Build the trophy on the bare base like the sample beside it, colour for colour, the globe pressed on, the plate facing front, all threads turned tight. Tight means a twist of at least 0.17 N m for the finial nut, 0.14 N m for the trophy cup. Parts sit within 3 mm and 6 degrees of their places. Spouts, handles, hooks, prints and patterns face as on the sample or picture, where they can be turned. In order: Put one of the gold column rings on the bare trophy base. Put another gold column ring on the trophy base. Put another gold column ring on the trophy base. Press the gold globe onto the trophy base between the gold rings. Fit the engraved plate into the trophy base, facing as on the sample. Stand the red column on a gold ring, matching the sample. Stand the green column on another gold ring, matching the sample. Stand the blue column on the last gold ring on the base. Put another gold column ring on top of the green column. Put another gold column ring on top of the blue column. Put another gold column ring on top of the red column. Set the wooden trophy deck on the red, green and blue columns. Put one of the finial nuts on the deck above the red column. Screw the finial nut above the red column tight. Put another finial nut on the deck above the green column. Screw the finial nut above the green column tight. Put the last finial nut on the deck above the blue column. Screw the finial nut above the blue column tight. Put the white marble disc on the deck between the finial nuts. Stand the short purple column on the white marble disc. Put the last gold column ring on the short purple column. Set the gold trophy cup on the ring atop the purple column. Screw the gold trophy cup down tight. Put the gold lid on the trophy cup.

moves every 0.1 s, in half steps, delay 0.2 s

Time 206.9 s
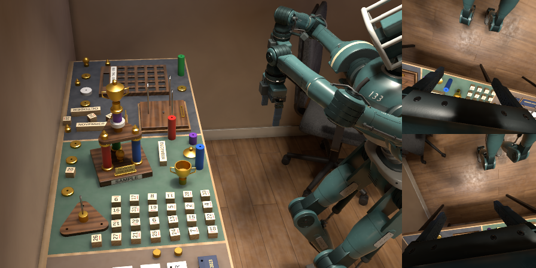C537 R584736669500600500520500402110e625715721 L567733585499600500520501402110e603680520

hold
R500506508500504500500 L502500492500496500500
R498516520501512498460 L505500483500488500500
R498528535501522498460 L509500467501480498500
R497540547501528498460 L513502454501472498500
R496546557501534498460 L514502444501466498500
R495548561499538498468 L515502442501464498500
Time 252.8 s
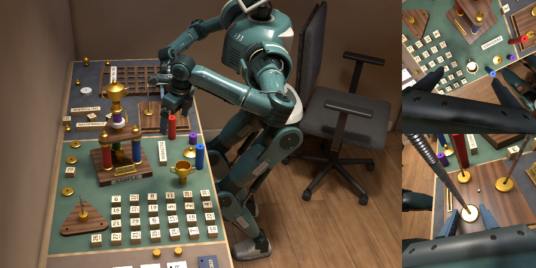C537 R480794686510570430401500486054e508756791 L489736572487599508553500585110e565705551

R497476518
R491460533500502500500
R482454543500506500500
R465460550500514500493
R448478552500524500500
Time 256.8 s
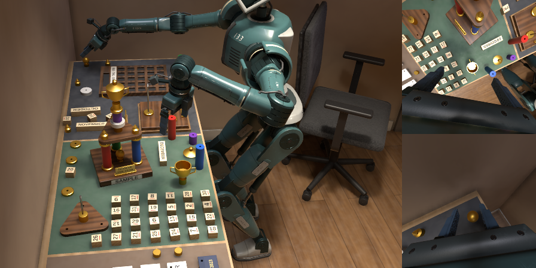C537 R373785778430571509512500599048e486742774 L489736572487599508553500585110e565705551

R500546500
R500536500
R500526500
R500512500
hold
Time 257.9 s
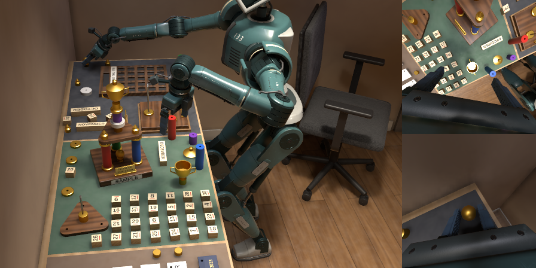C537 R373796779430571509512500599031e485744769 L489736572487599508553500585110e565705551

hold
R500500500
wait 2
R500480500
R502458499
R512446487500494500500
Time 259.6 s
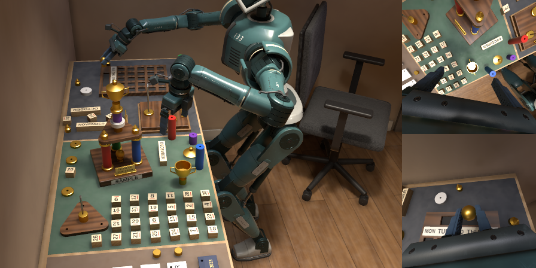C537 R406779744435571472460499592030e505745796 L489736572488599508553500585110e565705551

R582490415498462499500
R583490413498462499500
R585490414498460499500
R582490415498460499500
R582490417500462500500
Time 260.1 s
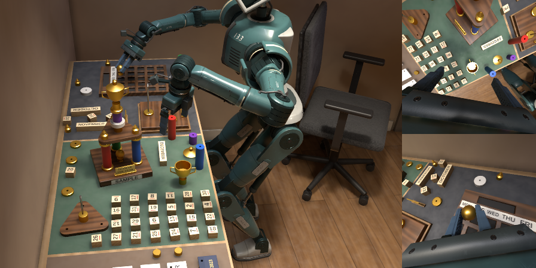C537 R426776723447571453433500575030e509744800 L489736572488599508553500585110e565705551

R582490417500462500500
R578490423501460498500
R567490432499460498500
R559492440498462499500
R553492446500462500500
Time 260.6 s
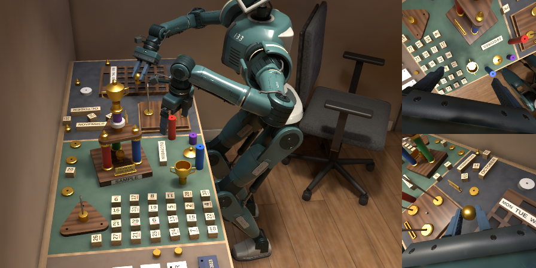C537 R448774701470571436410500543030e507746797 L489736572488599508553500585110e565705551

R546492455500462500500
R536492462500462500500
R527494470500462500500
R521496477500462500500
R516496482498462499500
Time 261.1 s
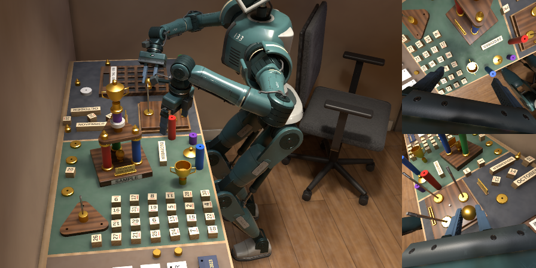C537 R458772691491571430401500513030e502747792 L489736572488599508553500585110e565705551

R513494483500462500500
R513494483500460500500
R515494484500460500500
R515496485500462500500
R515496485500464500500
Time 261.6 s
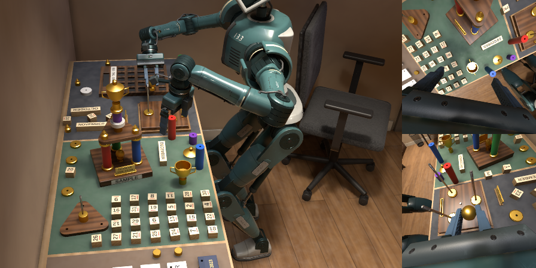C537 R462771686517571431403500476030e495748784 L489736572487599508553500585110e565705551

R515496485500462500500
R515496485500464500500
R515500485502468501500
R516510482502476501500
R520524474500484500500
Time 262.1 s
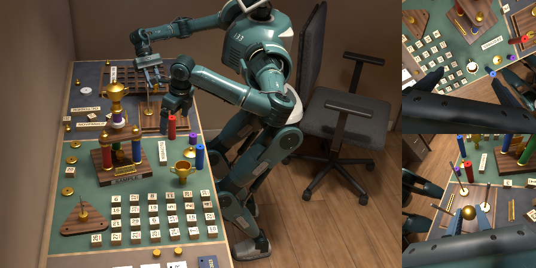C537 R466770682538571440416500446030e489748773 L489736572488599508553500585110e565705551

R526540468500490500500
R529548465
R526544468
R520534474
R513522485
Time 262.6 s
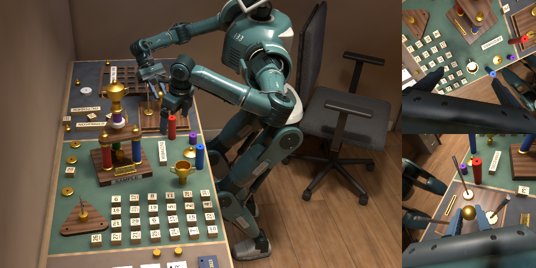C537 R473779674543571444421500439030e488752767 L489736572488599508553500585110e565705551

R507510491
R503504497
hold
hold
hold
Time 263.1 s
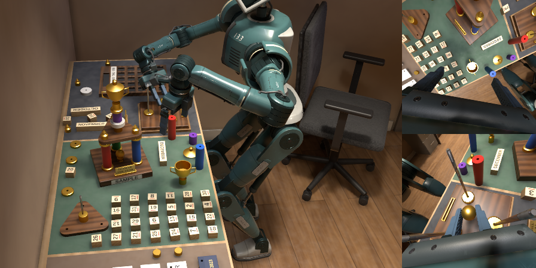C537 R474783672543571444421500439030e489754766 L489736572487599508553500585110e565705551

hold
R500508500
R500516500
R502518501
R500514500
R500512500
R500512500
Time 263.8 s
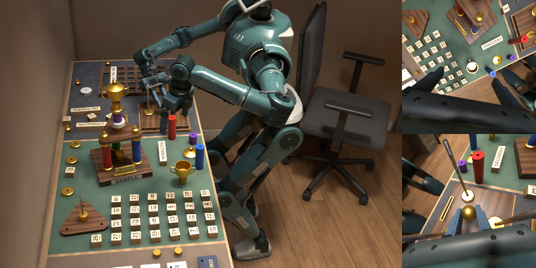C537 R474786672543571444421500439030e490755766 L489736572487599508553500585110e565705551

R500510500
R500510500
hold
hold
hold
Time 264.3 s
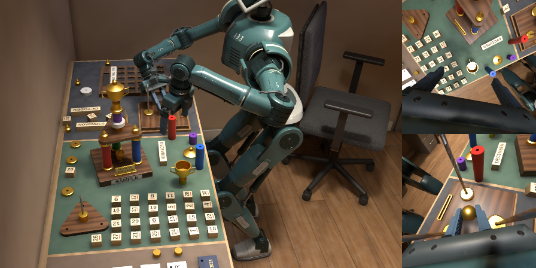C537 R474789672543571444421500439030e490756766 L489736572487599508553500585110e565705551

R500504500
R500508500
R500512500
R500512500
R500514500500500500500
R500520500
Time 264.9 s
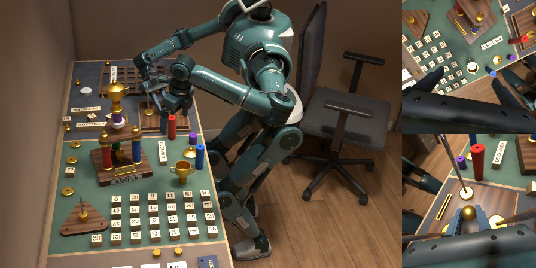C537 R474790672543571444421500439030e491757766 L489736572487599508553500585110e565705551

R500522500
R500526500
hold
hold
R500530500
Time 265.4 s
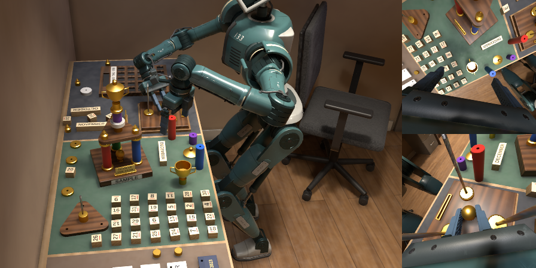C537 R474790672544570443421500439030e491757766 L489736572487599508553500585110e565705551

R500536500
R500538500
R500542500
hold
hold
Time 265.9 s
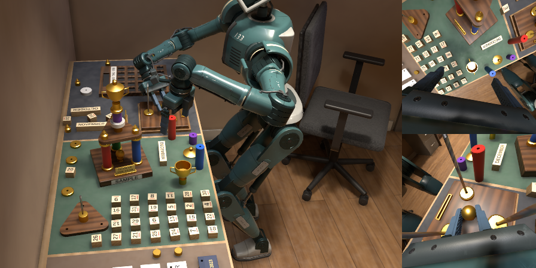C537 R475790672544569442421499439030e491757766 L489736572487599508553500585110e565705551

R500534500
R500528500
R501520498
R501512498
R501506498
R501500498
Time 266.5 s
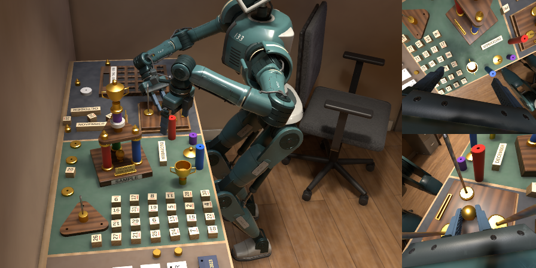C537 R474790672544570443421499439030e491757766 L489736572487599508553500585110e565705551

hold
hold
R501500498501500498515
hold
hold
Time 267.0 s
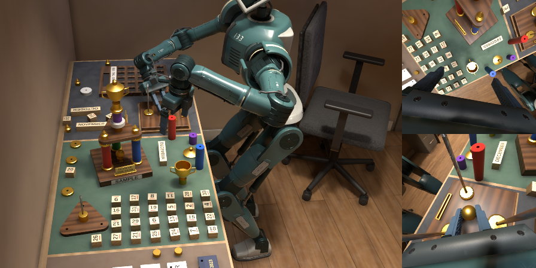C537 R474790672543571444421500439030e491757766 L489736572487599508553500585110e565705551

hold
hold
hold
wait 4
R490484512 L495510519502496501500
R481468524 L490520541501494502480
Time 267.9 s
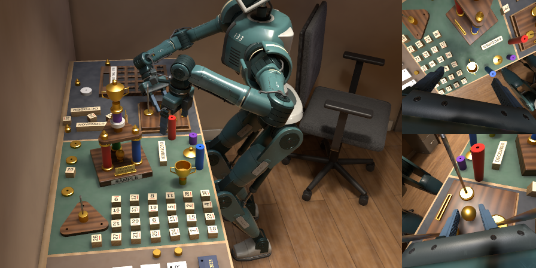C537 R475790672544570444421500439045e491757766 L489736572487599508553500585110e565705551

R474454532 L485530566501490504500
R471446537 L479536581503486505500
R469444543500502500500 L474542592503484505500
R468448545502504501500 L469546595503482505500
R473460552504514501500 L465546594503480503500e439464518
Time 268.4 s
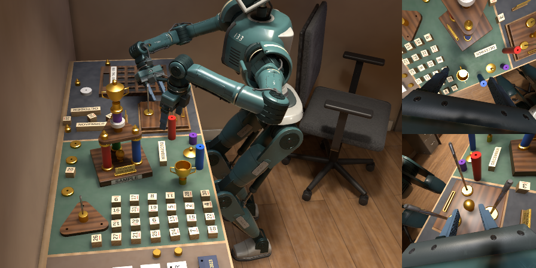C537 R468778681543570443420500440045e489751771 L484744589484598508544500590090e559702552

R474468561503524503500 L461546593501480502500
R478478571505532504500 L456544589500480500500
R477480574505536504500 L452546586501480498500
R476484576508536502500 L447548583499478496500
R476484576508536502500 L443546582499478496500e398480567
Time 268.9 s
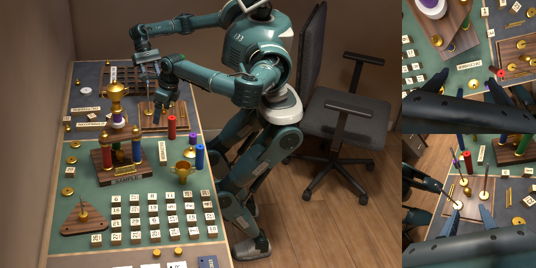C537 R461769700525574438407500462045e495745786 L472758615482598505525500597090e537693560

R476482578508538502500 L443544582499478496500
R477482579508538502500 L443544582500480494500
R476482576506536502500 L443544582500482494500
R476482578506536500500 L442544581500482494500
R477482581509536498500 L442544581500482492500
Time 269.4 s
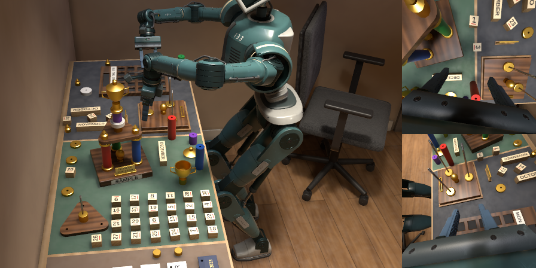C537 R454764720502579438400499496045e507737801 L457770637488599501506500600090e511692580

R477482581509536498500 L442542581500484492500
R477482581508538500500 L444542580500486492500
R479484581507538498500 L448538574500486492500
R479482581507536498500 L452534565500486494500
R477482581507536498500 L457532556500488494500
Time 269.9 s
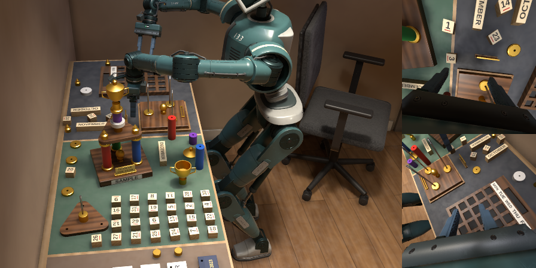C537 R449760740485583446404500527045e518729810 L443780656496600500493500600090e495703605

R479482579507536498500 L470530541501492496500
R479482579507536496500 L482528526
R481482576507534496500 L490518512
R483484568507532496500 L495510505500500500500
R487488552505524497500 L496504501
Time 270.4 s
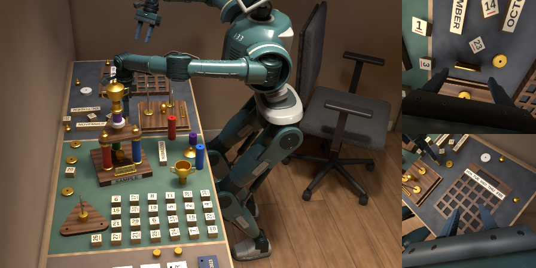C537 R443755761472586458417500556045e525722814 L436788666500600500487500599090e491711620

R493494533502514499500
R498498516 L501502498
R499500504500502500500
R500500500
hold
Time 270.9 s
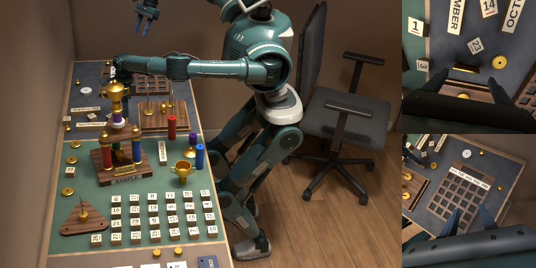C537 R441753769468588464425500566045e527721815 L436788666500600500487500599090e491712620

L500502500
L500514494500498500500
L499528489
L498538491
L499540496
L500532500
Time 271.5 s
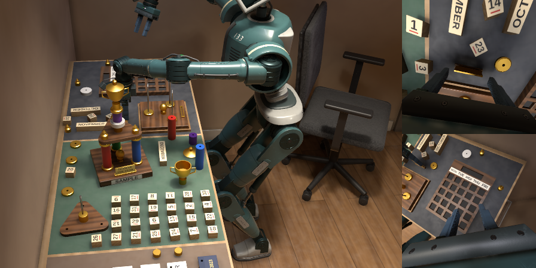C537 R441753769468588464425500566045e527721815 L435793665500600500486500599090e491715620

L500522500
L500512500
hold
hold
L500498500500500500460
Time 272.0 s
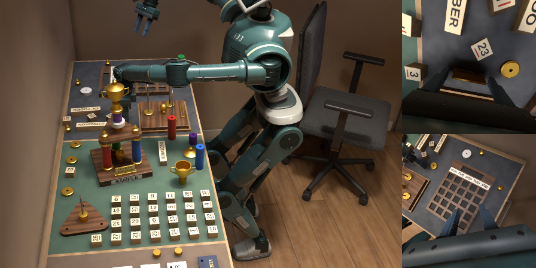C537 R441753769468588464425500566045e527721815 L436799664500600500486500599090e490718621

L500498500500500500460
L500500500500500500460
L500500500500500500460
L500500500500500500460
L500500500500500500490
L500500500500500500490
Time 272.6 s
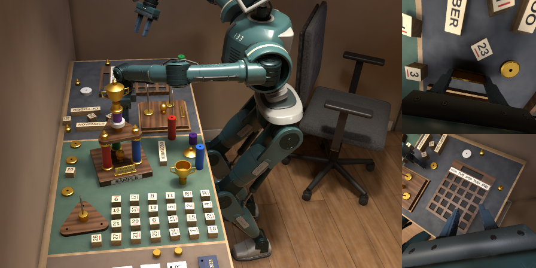C537 R441753769468588464425500566045e527721815 L436799664500600500486500599069e490718621

L500500500500500500490
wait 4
L500480500
Re500502500 L500458500e500466494
L501438498500498500500
L507428496500496500500
L519416493500492500500
L527408491500488500500
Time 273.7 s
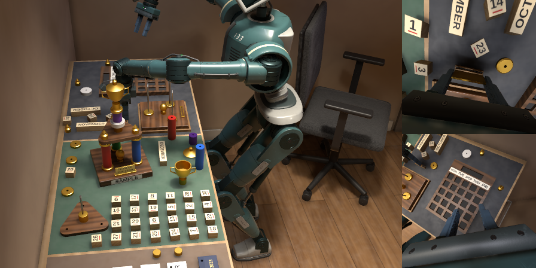C537 R441753769468588464425500566045e527721815 L436787664500600500484500599069e491710618

L535404487500486500500
L539400488501484498500
L545404488499484498500
L555412491499484498500
L570422495500486500500
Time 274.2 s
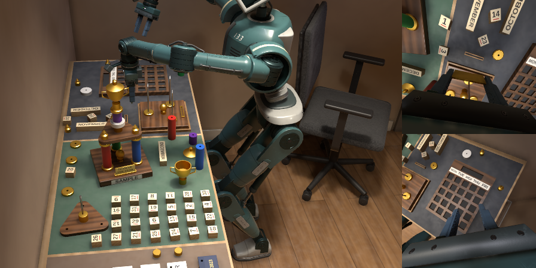C537 R441753769468588464425500566045e527721815 L444764662499600500473499596069e496693608

L582436498500488500500
L593450504501490498500e538448467
L600466508499490498500
L602484513
L603502517
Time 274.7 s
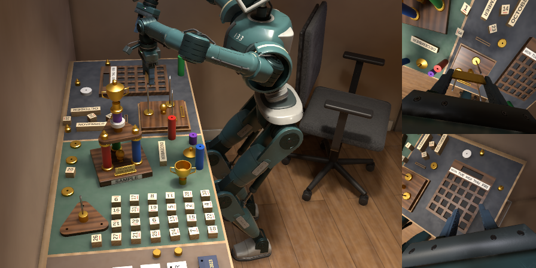C537 R441753769468588464425500566045e527721815 L468745662499600500461500592069e506678599

L591532524501506498500
L574558532501514498500
L552582538501520498500
L531594538501524498500
L517596536502524501500
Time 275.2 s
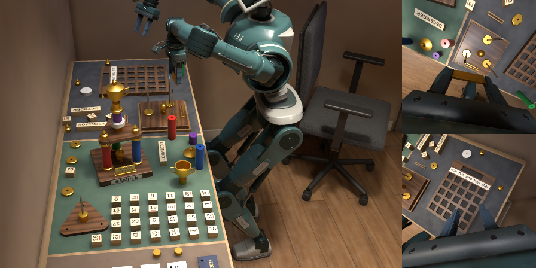C537 R441753769468588464425500566045e527721815 L489753668500600499467500594069e506677600

L510592530502522501500
L508588523500516500500
L504578514500510500500e477534535
L502562507502506501500e485526523
L501546502e490524514
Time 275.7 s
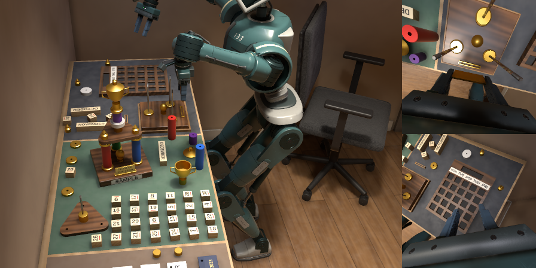C537 R441753769468588464425500566045e527721815 L492778676500600499484501599069e497689611

Re500494500 L500528500e494516507
L500512500e497508503
L500502500
L500502500
hold
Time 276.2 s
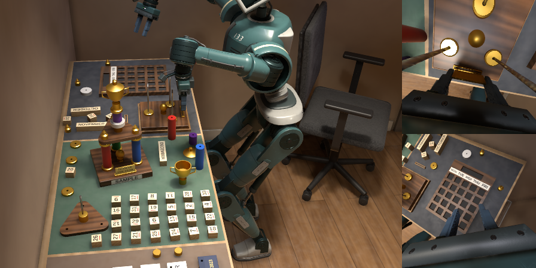C537 R441753769468588464425500566045e527720815 L493787677500600500486500599069e495693613

hold
hold
L501502498
L501504496
L501506496
L499508496
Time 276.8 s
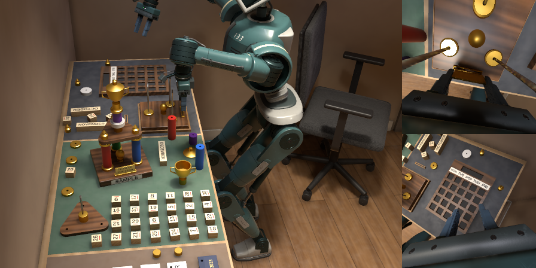C537 R441753769468588464425500566045e527720815 L493787676500600500486500599069e495693613

L499510498
L500512500
L500514500
L500514500
L500508500
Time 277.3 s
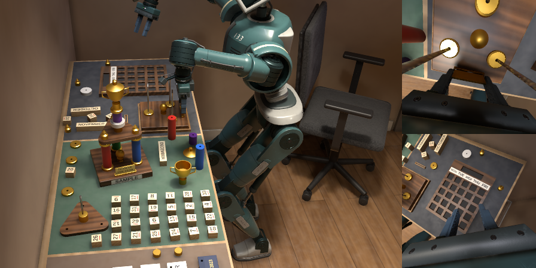C537 R441753769468588464425500566045e527720815 L493790676500600500486500599069e494695613

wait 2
L500500500
L500504500
L500506500
L500506500
L500504500
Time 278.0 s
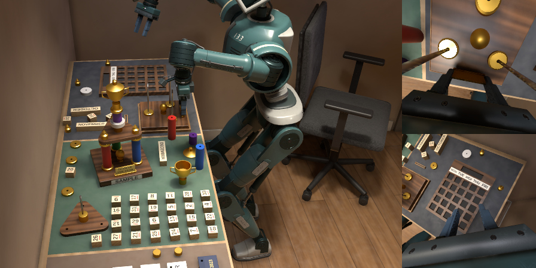C537 R441753769468588464425500566045e527720815 L493792676500600500486500599069e494696613

hold
hold
L500500500
hold
hold
hold
L500500500500500500517
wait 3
